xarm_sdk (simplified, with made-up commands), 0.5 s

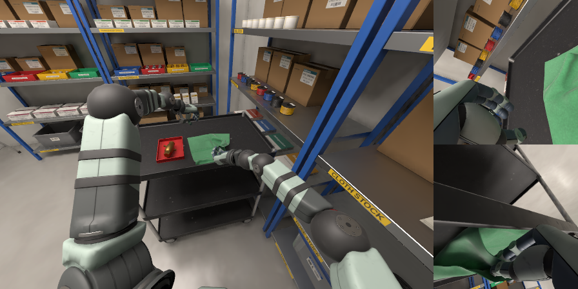R 572 309 902, 72 69 -11, -59 52 -62, 0, tips 12 34 106, 19 42 105, 5 41 106, -11 38 102. L 618 489 985, 24 13 -96, -96 21 -21, 26, tips 13 -20 105, 17 -59 105, 3 -59 105, -11 -59 102. Head 32 39. Camera 128 48 1360, 66 41 -63, 52 -85 0
right.set_servo_cartesian([572.0, 308.8, 902.4, -99.7, 51.0, -53.8])
right.set_gripper_position(0)
right.move_thumb(11.6, 33.5, 105.7)
right.move_index(18.6, 41.9, 105.4)
right.move_middle(5.0, 41.3, 106.4)
right.move_ring(-10.6, 38.1, 101.8)
left.set_servo_cartesian([617.6, 488.8, 985.3, -167.8, 10.3, -100.3])
left.set_gripper_position(275)
left.move_thumb(12.6, -20.1, 104.8)
left.move_index(17.4, -59.0, 105.2)
left.move_middle(3.2, -58.6, 105.3)
left.move_ring(-10.6, -59.2, 102.2)
head.move(31.6, 39.0)

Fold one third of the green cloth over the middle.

right.set_servo_cartesian([572.3, 308.4, 902.4, -99.7, 51.0, -53.8])
right.move_thumb(15.0, 58.6, 95.0)
right.move_index(16.3, 29.1, 100.1)
right.move_middle(4.2, 32.6, 102.1)
right.move_ring(-10.5, 38.8, 102.1)
left.set_servo_cartesian([658.8, 443.8, 969.7, -171.1, 6.7, -89.4])
left.set_gripper_position(294)
left.move_thumb(12.1, -19.9, 105.0)
left.move_index(17.4, -59.9, 105.2)
left.move_middle(3.2, -59.1, 105.3)
left.move_ring(-10.6, -59.7, 102.2)
